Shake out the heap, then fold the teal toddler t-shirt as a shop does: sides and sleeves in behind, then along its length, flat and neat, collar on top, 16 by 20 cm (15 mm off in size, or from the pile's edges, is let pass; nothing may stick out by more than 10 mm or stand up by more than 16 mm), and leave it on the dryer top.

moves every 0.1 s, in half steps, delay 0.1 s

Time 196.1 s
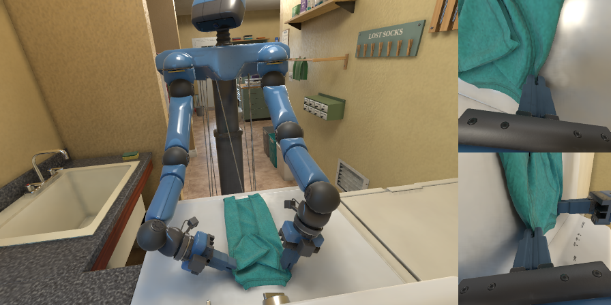C523 R493631351584554499553416511003e443585430 L527635353465594498594535504003e548569433

R500496503491496505500 L509486502490506522500
R500494503485494506500 L509482505486508527500
R500492503480490502500 L506484505480512525500
R500494503477488500500 L505488504477516520500
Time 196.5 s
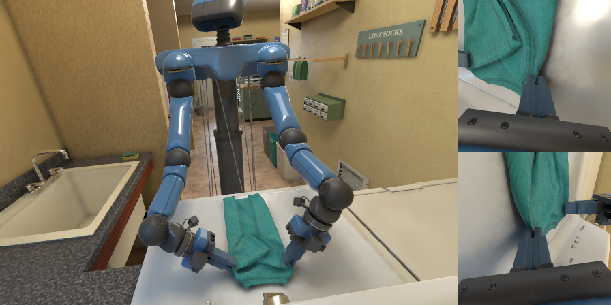C523 R493630351582557497557420521003e443588432 L529632353450586492586550496003e553577437

R500492503476488498500 L502488504476518517500
R499494504476488498500 L501488506475518516500
R499494507476488498500 L501490506473518517500
R499492507476488498500 L501490506475518518500
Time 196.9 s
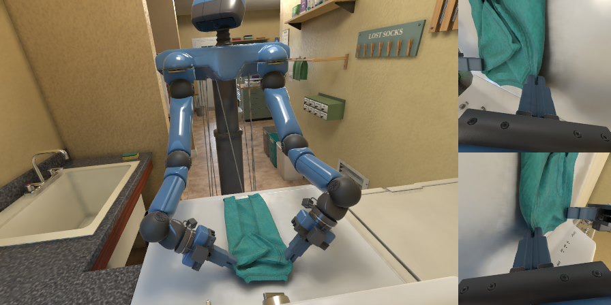C523 R493629352583556494553425540003e443591435 L529630354437576484577558474003e557585442

R501492508476488498500 L501488506476518517500
R501490506474488497500 L501490508475518516500
R499492507474488497500 L500490510473518514500
R498490509474488497500 L498488509473518512500
